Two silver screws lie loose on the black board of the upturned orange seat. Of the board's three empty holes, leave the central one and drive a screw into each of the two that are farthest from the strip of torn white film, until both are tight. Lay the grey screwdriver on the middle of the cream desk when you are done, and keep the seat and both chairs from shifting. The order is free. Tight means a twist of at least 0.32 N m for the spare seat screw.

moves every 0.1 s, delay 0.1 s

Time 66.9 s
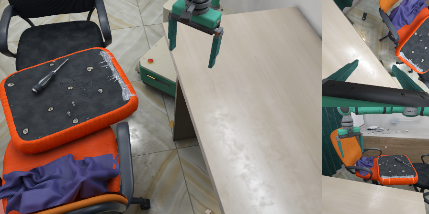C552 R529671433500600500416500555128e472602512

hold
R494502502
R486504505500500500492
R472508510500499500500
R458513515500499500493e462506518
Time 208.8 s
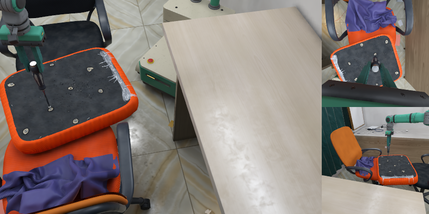C552 R393705450497600497401498512035e428622542

R500502501498559498500e500502500
R500502501498559497500e500501500
R500502501498560497500e500501500
R501502500499560498500e500502500
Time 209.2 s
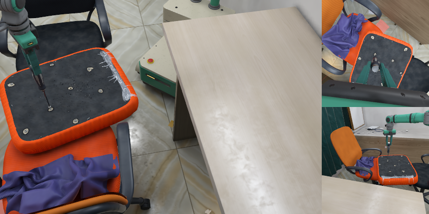C552 R393705450498600497456502590035e428623543

R501502500499559498500e500502500
R500502501498559498500e500502501
R500502501498560498500e499502502
R500502500498560498500e500502501
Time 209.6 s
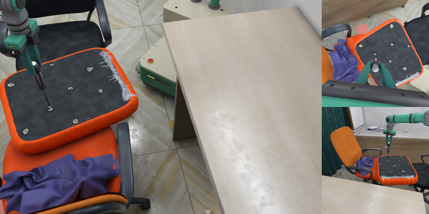C552 R393705450498600497531503595035e429623542

R500502500498560498500e500502500
R500502500498556498500e500502501
R500502501499535499500
hold
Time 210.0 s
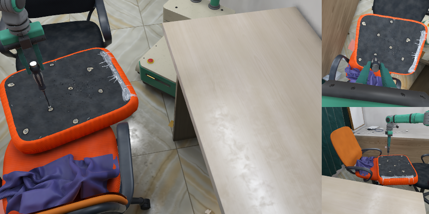C552 R393705450498600497591503542035e429623542

hold
R500502500500501500500
hold
hold
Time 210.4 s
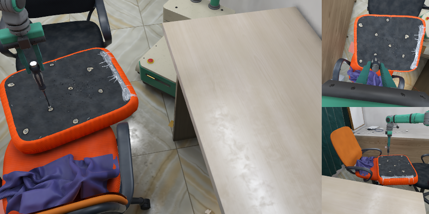C552 R393705450498600497593503537035e428623543

R500498501501475500500
R499495501501451501500
R500495501501442501500e499496500
R500498500501441501500e500496499
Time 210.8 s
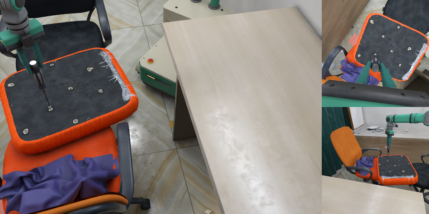C552 R393704451498600497566504575035e428623543

R500499499501442502500e501497498
R500499500501444502500e500499499
R500499500501444502500e500499499
R499499500502443502500e501499499
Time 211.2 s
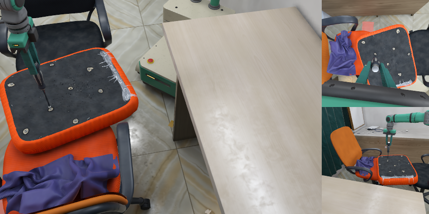C552 R393704450498600497475503597035e428622543

R500499500502443502500e501499499
R500499500501442502500e500499500
R500500500501441502500e499499501
R500500500501441502500e500499500
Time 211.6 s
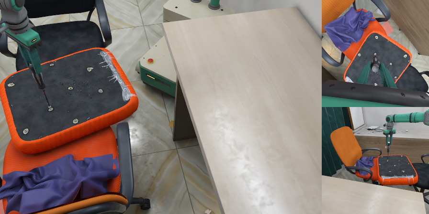C552 R393703450498600497410499543035e428622543

R500499500502441502500e501500499
R500499500501441502500e501500499
R500500500501440502500e500499500
R500500500501440502500e500499500
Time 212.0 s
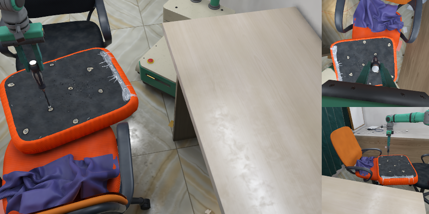C552 R393704450498600497406497467035e428622543

R500499500501441502500e500499500
R500499500501441502500
R500499500501441502500
R500500500501441502500e501499499
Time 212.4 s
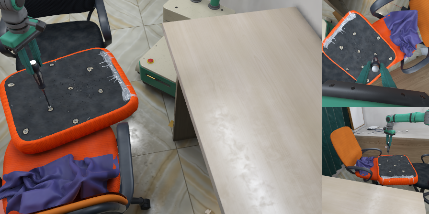C552 R393703450498600497467496406035e428622543

R500500500501441502500e501497499
R500499500501442502500e500499499
R501502500501461501500e501502499
R500506500e501503499
